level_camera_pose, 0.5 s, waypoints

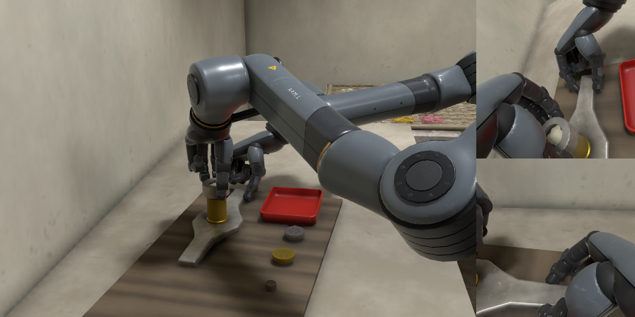R -18 407 922, -22 85 -49, -86 7 51, 14, tips 18 24 123, 25 64 125, 6 45 64, -14 43 57. L -51 342 813, 1 100 -1, 30 -1 -95, 39, tips 16 -18 123, 26 -73 124, 6 -74 125, -13 -40 64. Base. Camera 1230, -1 34 94, 100 4 0
R495602480478585451414507551014t500500500i500500500m500500500r500500500 L487585453501600499530499405039t500500500i500500500m500500500r500500500 B500500500

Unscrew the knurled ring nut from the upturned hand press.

R495602481478585451414507551000t505526492i498474489 L487585453500600500598500479023t502486498i499510499m500509498r500500495
